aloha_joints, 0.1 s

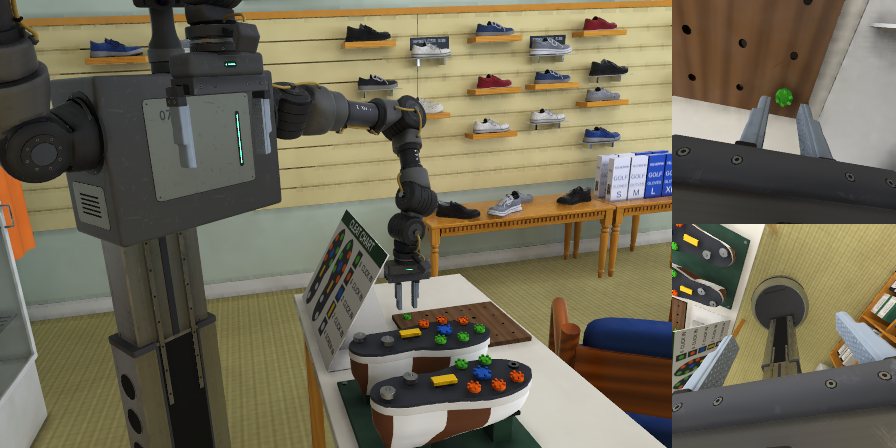R joints 161 14 -129 125 -36 47 -160, 366 -124 1356, 0 0 -100, 0 -100 0, 110. L joints 61 82 -121 114 -33 -25 72, 219 509 854, 0 0 -100, -62 -79 0, 31. Torso joints 889. Base. Camera 908 -529 1442, -64 72 -28, 76 65 -5
[1.061, 1.435, -2.115, 1.995, -0.582, -0.428, 1.253, 0.28, 2.809, 0.245, -2.248, 2.181, -0.627, 0.827, -2.786, 1.00, 0.889, 0.000, 0.000, 0.000]

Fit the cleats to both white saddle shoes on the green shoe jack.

[1.041, 1.420, -2.121, 1.979, -0.550, -0.430, 1.246, 0.28, 2.811, 0.245, -2.246, 2.185, -0.627, 0.827, -2.783, 1.00, 0.889, 0.000, 0.000, 0.000]
